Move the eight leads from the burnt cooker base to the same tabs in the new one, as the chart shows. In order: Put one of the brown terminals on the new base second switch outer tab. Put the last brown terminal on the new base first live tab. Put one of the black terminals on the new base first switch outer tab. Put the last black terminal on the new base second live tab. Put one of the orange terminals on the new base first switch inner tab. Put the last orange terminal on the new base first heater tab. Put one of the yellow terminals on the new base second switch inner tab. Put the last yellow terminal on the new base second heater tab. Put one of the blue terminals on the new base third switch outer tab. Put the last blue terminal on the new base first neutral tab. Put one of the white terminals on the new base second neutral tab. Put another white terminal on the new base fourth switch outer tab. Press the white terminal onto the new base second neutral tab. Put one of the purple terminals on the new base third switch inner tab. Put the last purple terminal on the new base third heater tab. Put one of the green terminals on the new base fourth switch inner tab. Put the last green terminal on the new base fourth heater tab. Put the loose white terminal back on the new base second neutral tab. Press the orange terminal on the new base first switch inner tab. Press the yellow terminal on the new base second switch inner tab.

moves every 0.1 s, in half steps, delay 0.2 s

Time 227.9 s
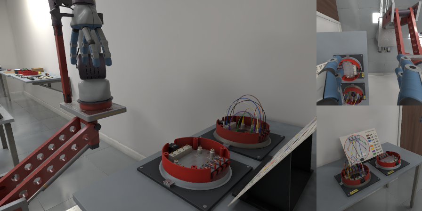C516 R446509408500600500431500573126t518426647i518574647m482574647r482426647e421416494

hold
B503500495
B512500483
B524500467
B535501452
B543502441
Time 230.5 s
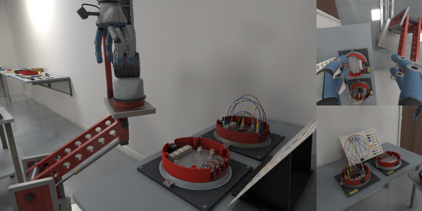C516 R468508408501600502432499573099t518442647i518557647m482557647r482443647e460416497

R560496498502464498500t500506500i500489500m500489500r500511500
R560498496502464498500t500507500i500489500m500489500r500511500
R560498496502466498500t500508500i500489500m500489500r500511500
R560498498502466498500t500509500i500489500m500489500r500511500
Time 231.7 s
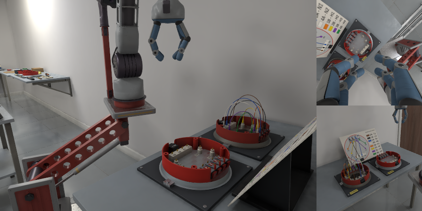C516 R508506408499600507400499501030t518472647i518518647m482518647r482482647e470419487

R557498510502466500500t500503500i500498500m500498500r500502500
R557498512502466500500t500509497i500484494m500484494r500516494
R557496512502464500500t500501500i500499500m500499500r500501500
R555496513502464500500t500504501i500502501m500502501r500498501
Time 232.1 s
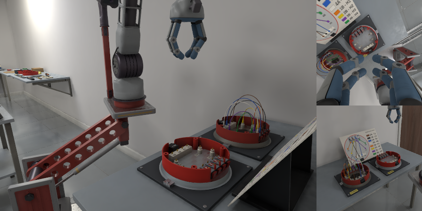C516 R520506410497600508403499474016t518481646i518513646m482513646r482487646e475420484

R555498513502466500500t500500501i500505502m500505502r500495502
R555498515502466500500t500511495i500485493m500485493r500515493
R552496517502468500500t500501500i500502501m500502501r500498501
R530498511502480500500
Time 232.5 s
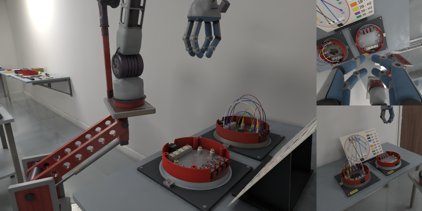C516 R532505413494599508414499449008t518486645i518510645m482510645r482490645e481422482

R511500502i500510504m500508503r500492503
R500500500
R500500500500500500500
R502500502500496500500
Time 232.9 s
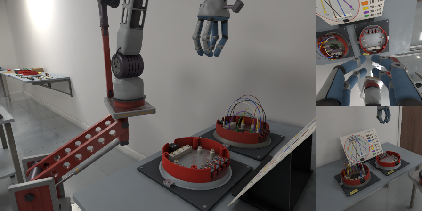C516 R537505415494599509419500442012t518485647i518514647m482514647r482486647e483423482

R522498510500484500500
R544498519502472502500
R555498523502466502500
R553498523502464502500
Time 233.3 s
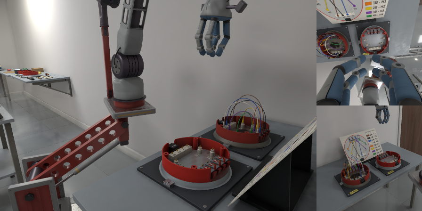C516 R541504417492599508426500433013t518485647i518514647m482514647r482486647e485423482

R551496526500464502500
R551496528500466502500
R552498530502466500500
R552498530502464500500
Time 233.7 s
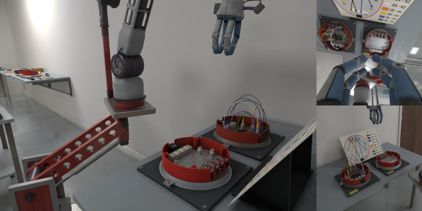C516 R553504423488599506447499415013t518485647i518514647m482514647r482486647e491425482

R550496532500464502500
R549498534500464502500
R549498534502464502500
R549496534502466502500
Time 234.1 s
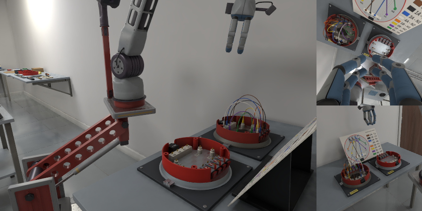C516 R564503430486599504472499404013t518485647i518514647m482514647r482486647e497427483

R549498536500466502500
R547498538500464502500
R548496540500464502500
R548496540500466502500
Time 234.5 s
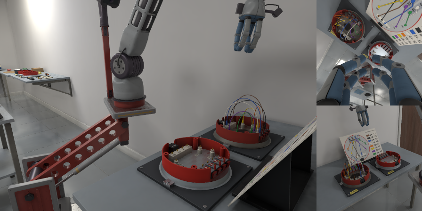C516 R574502438484599500498500400013t518485647i518514647m482514647r482486647e504429486

R548498540500466502500
R546498541500464502500
R546496543500464500500
R546498543498464500500
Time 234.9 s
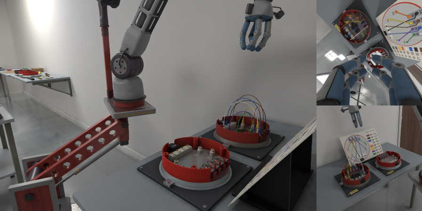C516 R584502447482598495525500403013t518485647i518514647m482514647r482486647e510431489

R546498545498464502500
R546498545500466502500
R544498543500466502500
R542496541498466502500
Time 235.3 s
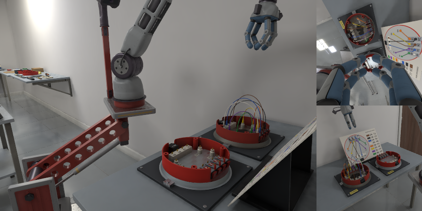C516 R594501456483598490550500413013t518485647i518514647m482514647r482486647e515434493

R537496536498472500500
R527498528500480500500
R515498514500488500500
hold
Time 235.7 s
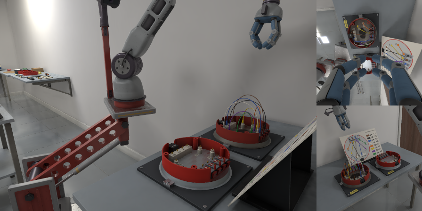C516 R602500464485598486567500426013t518485647i518514647m482514647r482486647e520436496

R500500500
hold
R500502500
R500508500e502504500
R502518502e502514502
